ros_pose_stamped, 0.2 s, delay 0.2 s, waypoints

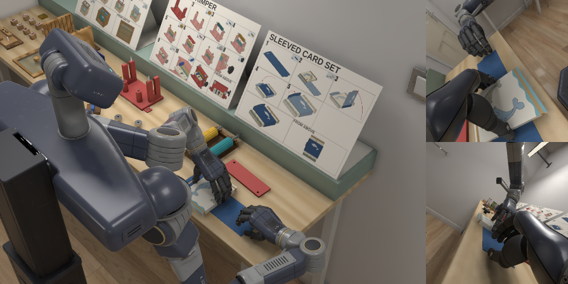R 384 -175 844, 1 67 -74, 0 74 67, 19, tips 15 30 124, 21 64 125, 4 64 125, -12 65 122, -27 67 109. L 411 2 839, 0 -1 -100, -1 100 -1, 96, tips 15 11 123, 21 -103 125, 4 -102 125, -13 -103 122, -28 -99 105. Base. Camera -353 -822 2067, 51 53 -67, 72 -69 -1
right_pose: {position: {x: 0.3844, y: -0.1749, z: 0.8442}, orientation: {x: 0.003, y: 0.934, z: 0.358, w: 0.002}}
right_gripper: {position: 0.0190}
right_thumb: {thumb_x: 0.0153, thumb_y: 0.0303, thumb_z: 0.1241}
right_index: {index_x: 0.0210, index_y: 0.0644, index_z: 0.1252}
right_middle: {middle_x: 0.0041, middle_y: 0.0642, middle_z: 0.1255}
right_ring: {ring_x: -0.0124, ring_y: 0.0650, ring_z: 0.1218}
right_little: {little_x: -0.0274, little_y: 0.0672, little_z: 0.1093}
left_pose: {position: {x: 0.4107, y: 0.0022, z: 0.8385}, orientation: {x: 0.005, y: -1.000, z: 0.005, w: 0.002}}
left_gripper: {position: 0.0960}
left_thumb: {thumb_x: 0.0148, thumb_y: 0.0114, thumb_z: 0.1232}
left_index: {index_x: 0.0213, index_y: -0.1033, index_z: 0.1249}
left_middle: {middle_x: 0.0044, middle_y: -0.1024, middle_z: 0.1254}
left_ring: {ring_x: -0.0125, ring_y: -0.1031, ring_z: 0.1222}
left_little: {little_x: -0.0275, little_y: -0.0988, little_z: 0.1051}
base: {forward: 0.0000, left: 0.0000, turn_left: 0.000}

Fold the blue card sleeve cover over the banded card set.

right_pose: {position: {x: 0.3857, y: -0.1678, z: 0.8562}, orientation: {x: 0.007, y: 0.933, z: 0.361, w: 0.001}}
right_gripper: {position: 0.0091}
right_thumb: {thumb_x: 0.0152, thumb_y: 0.0294, thumb_z: 0.1243}
right_index: {index_x: 0.0210, index_y: 0.0640, index_z: 0.1257}
right_middle: {middle_x: 0.0040, middle_y: 0.0639, middle_z: 0.1255}
right_ring: {ring_x: -0.0125, ring_y: 0.0653, ring_z: 0.1218}
right_little: {little_x: -0.0274, little_y: 0.0670, little_z: 0.1092}
left_pose: {position: {x: 0.4104, y: 0.0026, z: 0.8327}, orientation: {x: 0.001, y: -1.000, z: -0.001, w: 0.002}}
left_gripper: {position: 0.0843}
left_thumb: {thumb_x: 0.0160, thumb_y: -0.0360, thumb_z: 0.1254}
left_index: {index_x: 0.0208, index_y: -0.0822, index_z: 0.1289}
left_middle: {middle_x: 0.0039, middle_y: -0.0909, middle_z: 0.1258}
left_ring: {ring_x: -0.0120, ring_y: -0.1006, ring_z: 0.1230}
left_little: {little_x: -0.0274, little_y: -0.0991, little_z: 0.1058}
base: {forward: 0.0000, left: -0.0003, turn_left: 0.000}
